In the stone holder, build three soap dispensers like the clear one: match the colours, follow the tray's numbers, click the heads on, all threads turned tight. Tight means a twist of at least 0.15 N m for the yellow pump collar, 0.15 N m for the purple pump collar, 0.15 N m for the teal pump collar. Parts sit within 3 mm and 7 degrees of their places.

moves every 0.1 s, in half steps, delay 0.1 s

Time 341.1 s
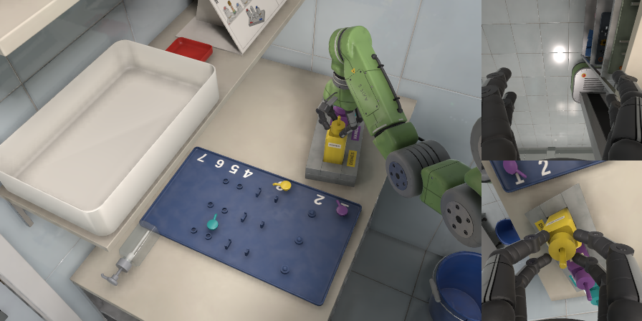C550 R547714459500600500418500557029t518477646i518523646m482522646r482477646e573676390 L433707281500600500551500586126t518574647i518426647m482426647r482574647e507662271

R502498498500390500500
R502498498500390500500
R500498498500390500500
R500498498500390500500
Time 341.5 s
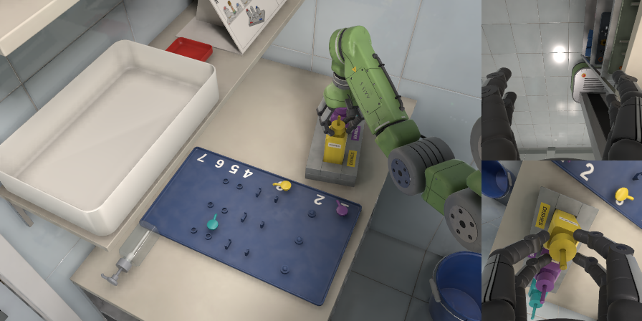C550 R547715459500600500402500479029t518477646i518523646m482522646r482477646e573672389 L433707281500600500551500586126t518574647i518426647m482426647r482574647e507662271

R502498498500390500500
R502498498500390500500
R502498498500390500500
R500498498500390500500
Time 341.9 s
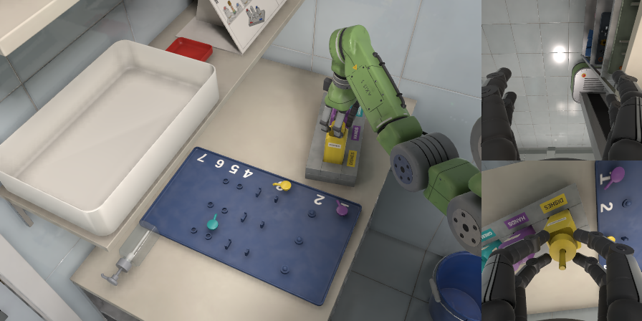C550 R547715459500600500448500415029t518477646i518523646m482522646r482477646e573669389 L433707281500600500551500586126t518574647i518426647m482426647r482574647e507662271

R502498498502390500500
R502498498502390500500
R502500496500390500500
R500498498500390500500
